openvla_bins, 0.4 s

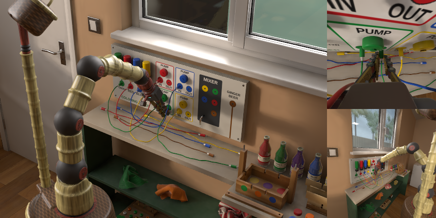R 9 15 2465, 44 62 65, 80 7 -60, 13. Base. Camera 1346, 0 -87 -50

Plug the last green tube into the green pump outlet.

125 120 123 146 129 114 21 128 128 128
